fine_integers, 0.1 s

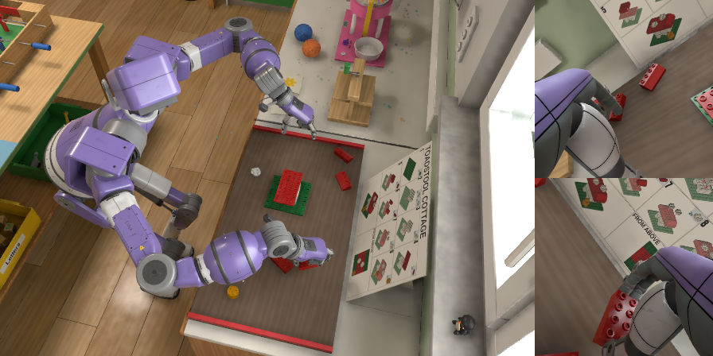R 644 -205 76, 0 0 -100, 89 46 0, 57, tips 15 11 125, 23 83 125, 6 84 125, -10 41 58. L 529 199 130, 0 0 -100, -100 0 0, 56, tips 15 2 125, 15 -95 125, 6 -43 74, -10 -40 66. Base. Camera 664 -801 1290, -13 56 -81, 97 24 0
64427,-20503,7620,16320,26834,-47,5721,1452,1126,12452,2343,8332,12548,640,8362,12510,-1016,4073,5846,52862,19912,13011,22174,-22235,9,5640,1524,210,12462,1533,-9513,12549,643,-4345,7381,-986,-4022,6552,0,0,0

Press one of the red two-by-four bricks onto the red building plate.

62494,-16838,8520,14163,28030,-46,4261,1759,5258,11326,2155,6228,12250,603,6219,12005,-1014,4141,5721,52861,19911,13019,22175,-22238,14,5648,1530,223,12460,1562,-9502,12543,644,-4431,7309,-990,-4062,6503,2,7,-1
